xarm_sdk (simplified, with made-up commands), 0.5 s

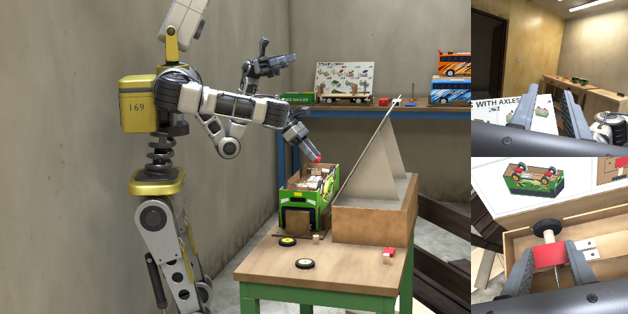R 488 56 185, 60 -23 -76, -35 -94 0, 41. L 410 96 505, 53 -82 22, -83 -55 -7, 31. Base. Camera 201 -2053 665, 1 98 -22, 100 -2 -4
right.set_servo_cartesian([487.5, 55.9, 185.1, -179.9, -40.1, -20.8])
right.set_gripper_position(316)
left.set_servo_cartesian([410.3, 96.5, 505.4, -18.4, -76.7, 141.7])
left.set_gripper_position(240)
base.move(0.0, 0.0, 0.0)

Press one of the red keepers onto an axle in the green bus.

right.set_servo_cartesian([490.2, 55.7, 179.6, -180.0, -39.7, -20.6])
right.set_gripper_position(239)
left.set_servo_cartesian([410.4, 96.5, 505.4, -18.4, -76.7, 141.6])
